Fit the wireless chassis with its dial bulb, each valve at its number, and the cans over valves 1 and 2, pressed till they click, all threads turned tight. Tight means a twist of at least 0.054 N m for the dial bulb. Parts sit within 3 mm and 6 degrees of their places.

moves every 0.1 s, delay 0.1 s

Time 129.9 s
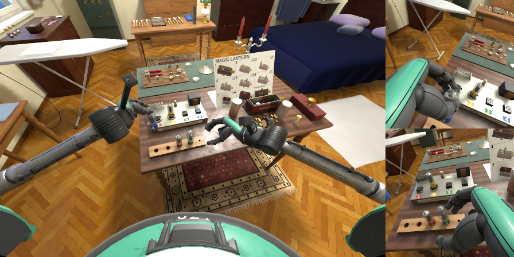C552 R523609327426567503504500600052t515513624i524580625m506580625r490540566l479539560e622573243 L464590339543571556579500439018t515471624i524440625m506436625r490458556l478458551e395574252 E500550

B516460519
B520452524
B523446527
Lt499490497 B525442529
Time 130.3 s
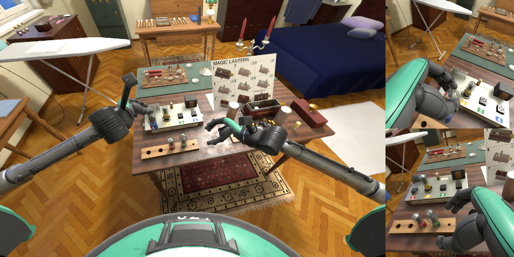C552 R523609327426567503504500600052t515513624i524580625m506580625r490540566l479539560e621573243 L464590339543571556579500439018t515471624i524440625m506436625r490458556l478458551e393574252 E500550

B526439530
L501500501 B527439531
B526440530
Lt499494499i499501500 B524443528
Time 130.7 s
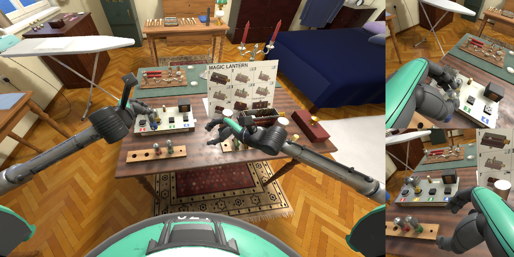C552 R523609327426567503504500600052t515513624i524580625m506580625r490540566l479539560e621573243 L464590339543571556579500439018t514471624i524440625m506435625r490458556l478458551e393574252 E500550

B522448526
Lt500494499m501506498 B519455523
B515463519
B511472514
